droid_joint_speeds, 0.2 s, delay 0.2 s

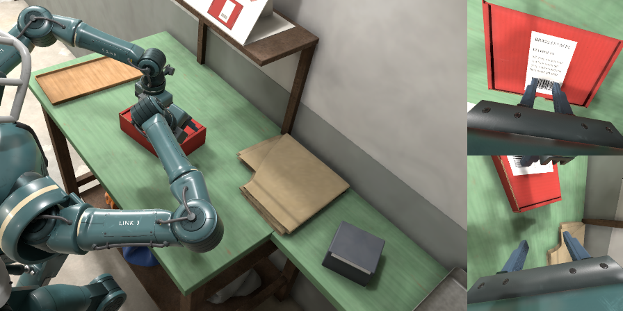R joints 114 55 -93 126 -102 83 -20, 461 -189 961, 58 2 -81, 81 4 58, 70. L joints 117 3 -116 71 -57 78 61, 499 -18 891, 1 0 -100, 4 -100 0, 30. Torso joints 241. Base. Camera -112 -774 1780, 56 41 -72, 67 -73 11

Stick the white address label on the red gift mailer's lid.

[0.00, 0.00, 0.00, 0.00, 0.00, 0.00, 0.00, 0.37, 0.06, 0.06, 0.01, 0.08, 0.00, 0.01, 0.02, 0.45, 0.000, 0.000, 0.000, 0.00]
